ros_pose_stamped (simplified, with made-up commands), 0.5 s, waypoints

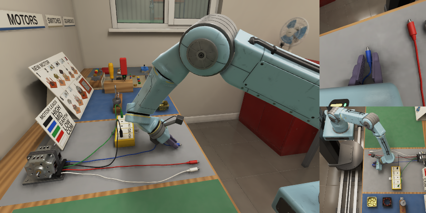R 385 -368 815, -68 4 -73, 7 100 0, 18. Camera 537 133 1231, -16 -88 -44, -98 18 1
pose: {position: {x: 0.3845, y: -0.3682, z: 0.8145}, orientation: {x: -0.032, y: -0.929, z: -0.010, w: 0.367}}
gripper: {position: 0.0184}

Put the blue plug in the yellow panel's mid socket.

pose: {position: {x: 0.3845, y: -0.3702, z: 0.8135}, orientation: {x: -0.032, y: -0.929, z: -0.010, w: 0.367}}
gripper: {position: 0.0003}
